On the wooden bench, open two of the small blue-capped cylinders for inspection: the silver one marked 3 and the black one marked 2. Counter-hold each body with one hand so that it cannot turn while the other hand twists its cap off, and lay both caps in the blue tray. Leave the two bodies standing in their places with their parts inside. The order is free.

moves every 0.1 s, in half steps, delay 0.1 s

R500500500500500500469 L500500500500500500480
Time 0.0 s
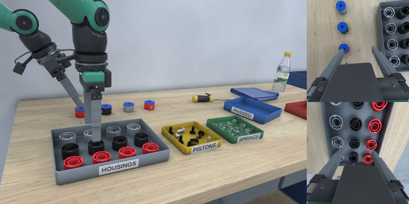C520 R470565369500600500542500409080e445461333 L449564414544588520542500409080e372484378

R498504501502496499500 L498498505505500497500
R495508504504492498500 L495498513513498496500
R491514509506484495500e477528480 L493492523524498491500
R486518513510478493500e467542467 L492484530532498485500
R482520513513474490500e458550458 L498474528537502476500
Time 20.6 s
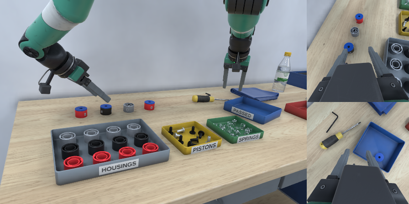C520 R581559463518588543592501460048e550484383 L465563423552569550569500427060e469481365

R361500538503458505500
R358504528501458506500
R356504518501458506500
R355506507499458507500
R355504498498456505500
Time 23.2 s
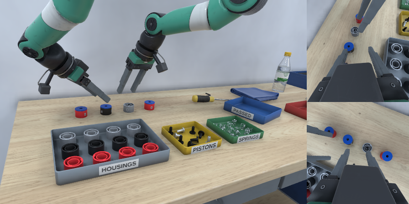C520 R482561436464589527572509569048e550484386 L465563423552569550569500428060e469481365

B512511550
B510510543
B506506525
hold
hold
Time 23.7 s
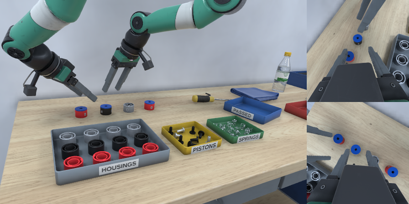C520 R469561437460589521562509578048e544484397 L453563422544569557579500438060e466481365

hold
hold
hold
R496506500496506500500 L507508510
R491512500493512499500 L516518519
R484522499487520495500 L526532532
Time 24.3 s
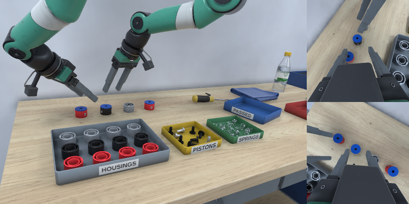C520 R469561437461590521563510577048e544484397 L455563422545569557579500438060e466481365

R479532499485524492500 L532540540
R479544499486526485500 L534546544
R482548500488524479500 L532548544
R488544499492518475500 L530546539
R493534499495512476500 L524542533
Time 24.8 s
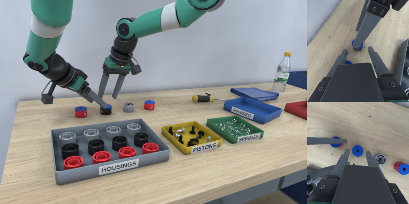C520 R466569437473594518576510564048e533483402 L461572431545569557578500438060e456482364

R499524498499506479500 L520532524
R501516497499502483500 L515526517
R502508499499500489500
L504508505
hold
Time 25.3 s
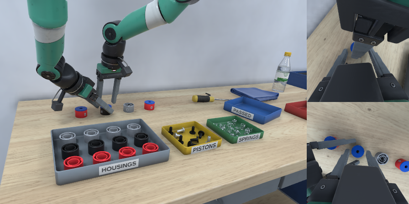C520 R465574437486597518579500561048e521479406 L464578436545569557579500438060e449484371

hold
hold
R500506500496504495500 L501506502499500498492
R500512500489508492500 L502510504499498498487
R500514500487510491500 L503512505
R500512500488510493500 L503510505
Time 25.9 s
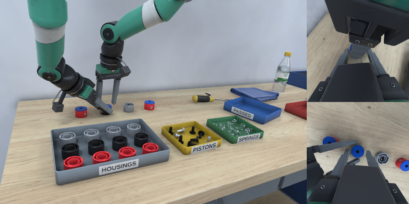C520 R465575437489598515581500559048e518478408 L465579436545569557579500439047e448484373

R501508497493506495500
R499504498496504495500
hold
hold
hold
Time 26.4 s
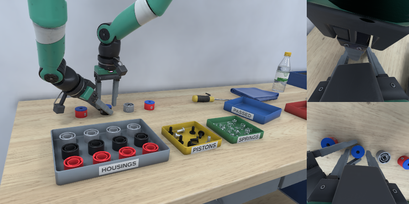C520 R465576436493599511583500556048e511474411 L465580436545569557579499439047e447484375

R500500500500500500460 L500500500500500500460
R500500500500500500460 L500500500500500500460
R500500500500500500460 L500500500500500500460
R500500500500500500490 L500500500500500500460
R498500501501500502490 L503500496500500500490
R498500501501500502490 L502500499500500500490
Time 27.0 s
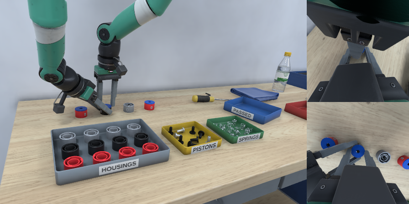C520 R465576436494599511583499556038e511474411 L465580437544569557579500439039e447484375

L504500498500502500490
hold
hold
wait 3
R498500501500482500500
R498500501500466500500
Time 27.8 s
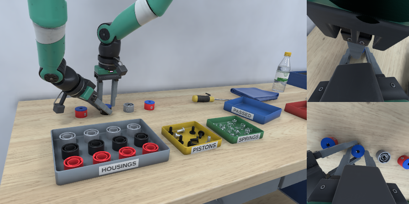C520 R465576436493599511583499556038e511474411 L465580437544569557579500439039e447484375

R498500501500452500500
R498500501501450502500
R498500501499448503500
R498500501499450503500
R498500501500456500500
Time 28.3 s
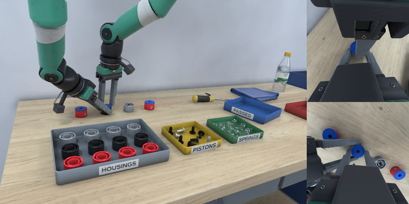C520 R466576436490599508561500579038e513475411 L465580437544569557579500439039e447484375

R497500499500468500515
R497500499500480500507
L502500499
L502500499500500500500
R500500500498502501500
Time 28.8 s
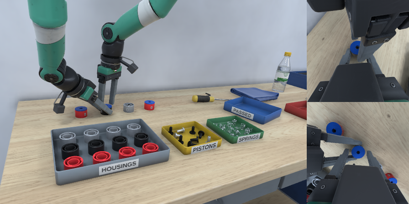C520 R465576436489599506545499589053e513475412 L465580436545569557579500438039e447484375

R500500500500516500500
R500500500500532500500
R500500500500546500500
R500500500500550500500
R500502500500550500500
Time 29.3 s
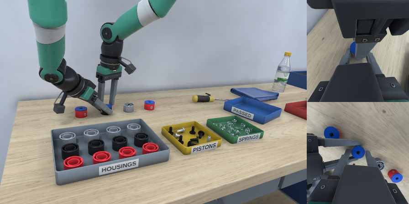C520 R465576436490599508560500580045e513475412 L465580436545569557579499439039e447484375

R500502500500548500500
R500500500500538500500
R500500500500524500500
hold
R500500500500504500500
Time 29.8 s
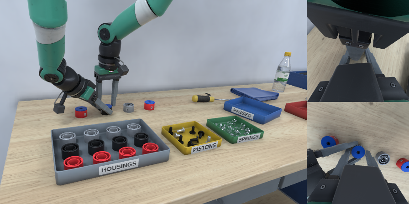C520 R465576436493599510580500560045e511474412 L465580436545569557579499439039e447484375

hold
R500500500500500500460
R500500500500500500460
R500500500500500500460
L500500500
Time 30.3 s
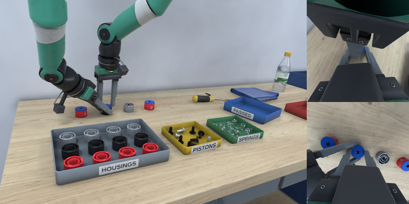C520 R465576436493599510581500559038e511474412 L465580436545569557579499439039e447484375

R500500500501498502500
R500498500501484502500
R500498500500468500500
R500498500500454500500
R498498501500450500500
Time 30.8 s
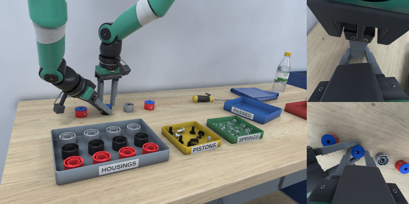C520 R465576436492599510574500567038e512475411 L465580436545569557579500439039e447484375

R500498500500448500500
R500498500500450500500
R500496500500462500500
R500496500500476500500
hold
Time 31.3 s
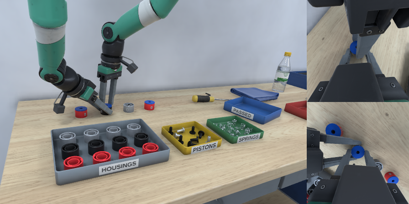C520 R465575436489599506548500588038e514476412 L465580436545569557579499439039e447484375

hold
hold
R500494500503512507500
R500486500509522514500 L500500500500500500521
R502476499512528521500
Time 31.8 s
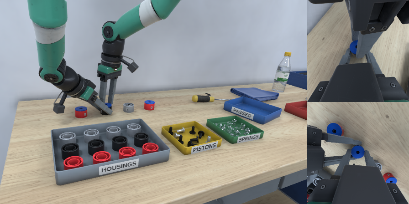C520 R465575436487599507548500588038e515476411 L465580436545569557579499439039e447484375

R503470501516528524500
R508464516514522524500
R517462536511518523500
R532462562510516522500
R547462580509520520500
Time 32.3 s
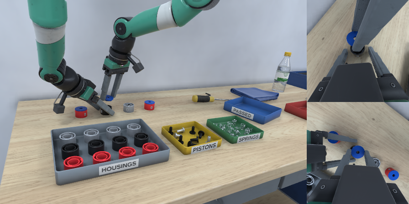C520 R467568440474595519562502578038e530482404 L465580436545569557579499439060e447484375

R567464594511528515500 L496494497
R581468601510534513500 L494488492
R594474604511538508500 L489480485
R602480602509540505500 L484472481
R610486596507542501500 L480464476
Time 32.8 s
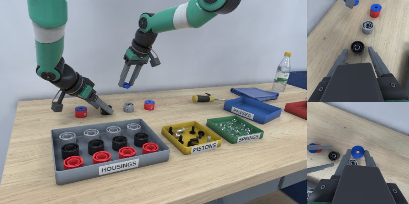C520 R482561459469590531577505564038e541483401 L464578435545569557579499439060e449484372

R617490588506542499500 L475456472
R625494580505542497500 L476452469
R629496571505544497500 L474450468
R634498562503544496500 L476450469
R639500554503546496500 L476450469500500500520
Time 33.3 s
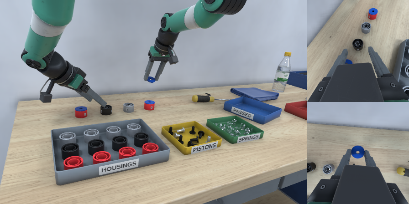C520 R506559477479588542592504539038e543484400 L459569429545569557579499439060e458482363

R643502545500544496500 L476450469
R645504535500546496500 L477450471
R646504523498546496500 L482456476
R646506514498546496500 L487466482
R648508503496546495500 L492480488
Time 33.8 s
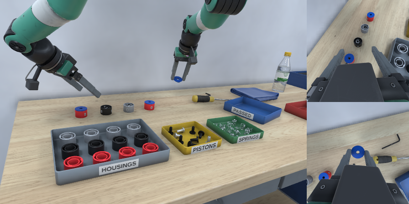C520 R536559486494589546600503508038e544484400 L454558422544569557579499439080e468480362

R646510495496544495500 L496490495
R647510483496546495500
R645512475495546498500
R643512465495546498500
R640514455493546499500
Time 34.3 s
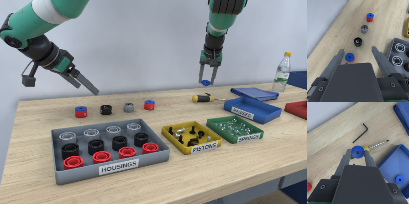C520 R566561484510590543597501475038e546483402 L454557421545569557579499439080e470480364

R635516444493546499500
R631518435492546502500
R618516432492544502500
R605516432492540502500
R584514440494534501500
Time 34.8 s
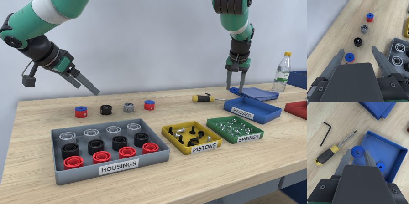C520 R593564472521592534584501446038e550483405 L454557421545569557579499439080e469480364

R564512449494526501500
R539508466496516502500
hold
hold
hold
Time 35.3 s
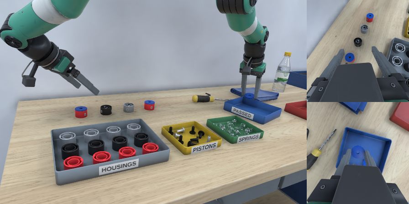C520 R604566464524593528576500434038e553483406 L454557421545569557579499439080e469480363

hold
R501516502495502503500
R504534505490502507500
R507556505485502511500
R506564504483500515500
R502556499483500515500
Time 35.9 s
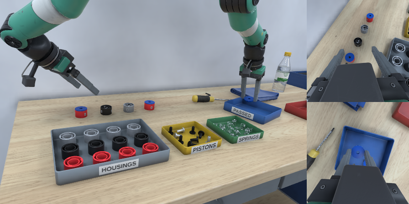C520 R605571465522595524575500434038e557481411 L454557421545569557579499439080e470480364

R498540496485500514500
R495522494489500510500
R496512495493500508515
R496506495495500504509
hold
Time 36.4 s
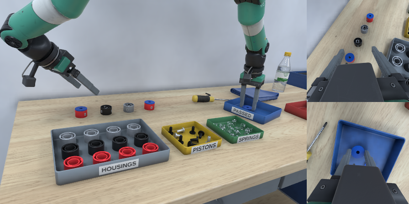C520 R604579464513598515575500434038e568475423 L454557421545569557579499439080e470480364

hold
hold
hold
R503492505505500496500
R506480508511500490500
R506460508517500485500
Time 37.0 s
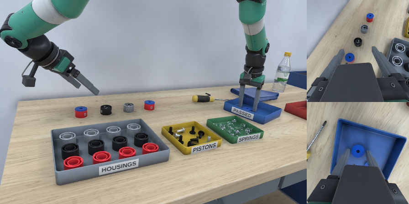C520 R604579464513598514575500434047e569474424 L454557422545569557579499439080e470480363

R504440505522500481533
R500412500528500475500
R496390497531500472500
R494388492529500473500
R495402494525500477500
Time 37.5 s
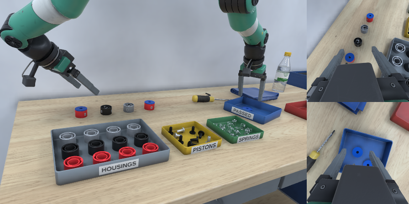C520 R605566465526592529575500434074e553483406 L454557421545569557579499439080e470480363

R496434495517500485500
R497464499
hold
hold
hold
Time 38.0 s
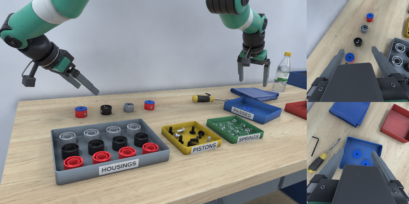C520 R604552464535585540575500434080e544484396 L454557421545569557579499439080e470480363

hold
hold
hold
hold
hold
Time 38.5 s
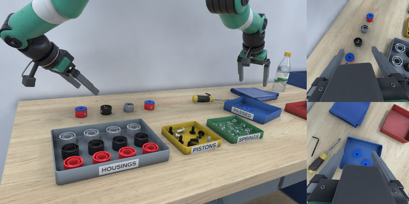C520 R604552464535585540575500434080e544484396 L454557421545569557579499439080e470480363

hold
hold
